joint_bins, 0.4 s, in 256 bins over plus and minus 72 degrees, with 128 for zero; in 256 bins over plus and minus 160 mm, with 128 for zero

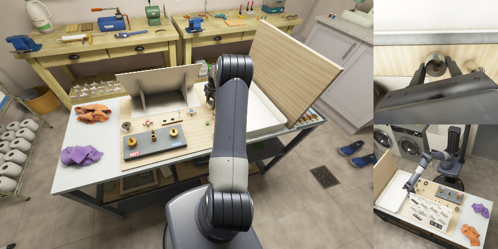R joints 21 58 58 0 64 54, 605 -206 37, 0 1 -100, -97 -25 0, 52. Torso joints 523. Base. Head -17 52. Camera 14 130 683, 59 -18 -79, -30 -96 0

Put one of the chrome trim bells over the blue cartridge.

128 126 128 128 130 128 106 128 128 128 128 128 128
